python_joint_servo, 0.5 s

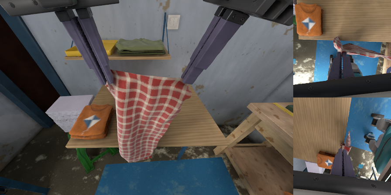R joints 131 38 -81 103 -53 98 -16, 357 -98 1275, 14 22 -96, -99 0 -15, 2. L joints 150 30 -105 100 137 -92 78, 356 93 1275, 14 -8 -99, 19 -98 11, 4. Torso joints 404. Base. Head 0 40. Camera 155 0 1383, 77 0 -64, 0 -100 0
right.servo_j([2.283, 0.663, -1.420, 1.804, -0.928, 1.706, -0.278])
right.gripper.move(0.002)
left.servo_j([2.611, 0.523, -1.826, 1.740, 2.390, -1.603, 1.366])
left.gripper.move(0.004)
torso.move(0.404)
base.move(0.000, 0.000, 0.000)
head.move(-0.001, 0.700)

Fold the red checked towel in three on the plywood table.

right.servo_j([2.282, 0.660, -1.427, 1.806, -0.929, 1.717, -0.271])
right.gripper.move(0.000)
left.servo_j([2.603, 0.532, -1.822, 1.746, 2.382, -1.612, 1.419])
left.gripper.move(0.006)
